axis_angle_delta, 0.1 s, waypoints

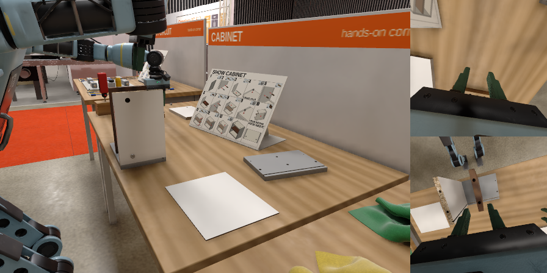R 444 42 1066, -17 1 -98, 2 100 0, 40. L 606 337 868, 1 0 -100, -100 0 -1, 40. Base. Camera 212 -850 1139, 45 83 -33, 88 -48 1

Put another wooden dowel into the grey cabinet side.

right position: 0.0 0.2 0.0; rotation: 0.09 0.11 -0.99 0.3
left position: 0.0 0.2 -0.1; rotation: -0.98 0.21 0.01 0.1
base: 0.4 1.6 0.0
